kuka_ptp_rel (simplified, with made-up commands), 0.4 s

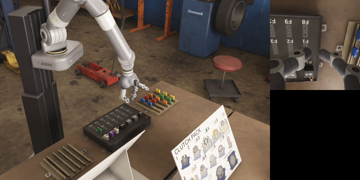R joints 31 40 27 121 -38 26 -51, 515 -29 116, 5 9 -99, 45 89 10, 12, tips 0 -19 176, 30 124 157, 0 17 178, -30 125 157. Torso joints 908. Base. Camera 878 -1318 983, -21 83 -52, 97 26 2

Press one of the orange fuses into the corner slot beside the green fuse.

PTP_REL {A1 -12.25, A2 2.21, A3 -1.08, A4 -5.73, A5 0.67, A6 2.51, A7 8.10}
GRIP(13.0)
